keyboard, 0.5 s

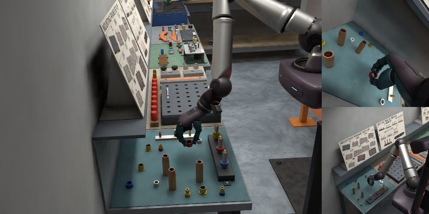R 67 678 1065, 0 100 0, -100 0 -1, 19, tips 14 29 125, 24 63 126, 6 64 125, -10 40 59, -21 40 53. Base. Camera 753, -3 45 89, 100 6 0

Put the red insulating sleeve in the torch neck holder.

> d87 r47 s10 x15 little 0 1 -1
